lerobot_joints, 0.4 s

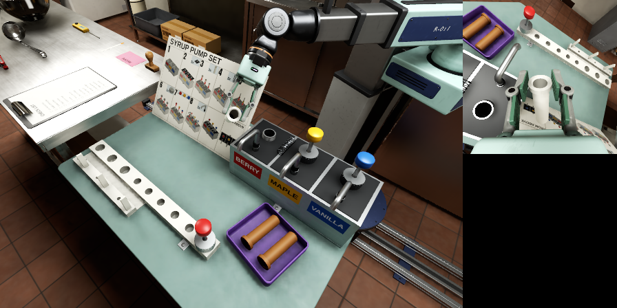R joints 111 90 79 79 39 -61 94, -97 -723 236, 34 -65 -68, -65 -69 33, 37. Torso joints 705. Base. Camera 323 -987 634, -57 35 -75, 50 86 2
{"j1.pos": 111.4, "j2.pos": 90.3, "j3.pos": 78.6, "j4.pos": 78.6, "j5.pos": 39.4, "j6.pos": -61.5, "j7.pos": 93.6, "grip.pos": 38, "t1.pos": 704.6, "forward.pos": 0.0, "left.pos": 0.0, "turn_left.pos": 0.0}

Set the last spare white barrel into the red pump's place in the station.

{"j1.pos": 115.4, "j2.pos": 86.2, "j3.pos": 28.3, "j4.pos": 28.3, "j5.pos": 69.5, "j6.pos": -52.8, "j7.pos": 89.9, "grip.pos": 28, "t1.pos": 704.6, "forward.pos": 0.1, "left.pos": 0.0, "turn_left.pos": 0.0}
